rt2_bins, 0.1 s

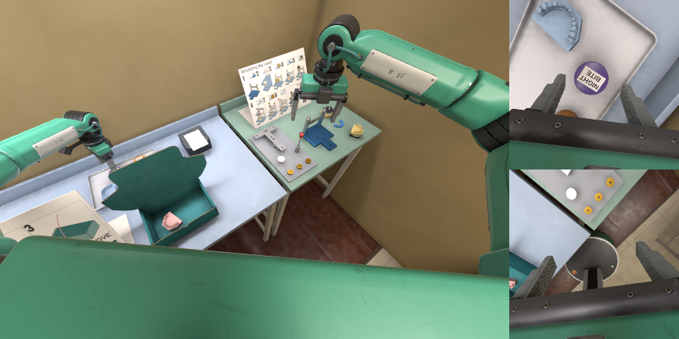R 599 -133 343, 0 0 -100, 0 -100 0, 110. L 541 666 80, -19 10 -98, 48 88 0, 76. Base. Camera 128 8 718, 57 5 -82, 8 -100 0

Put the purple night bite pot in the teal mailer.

0 128 128 128 128 128 128 0 127 128 125 128 128 128 80 128 128 128
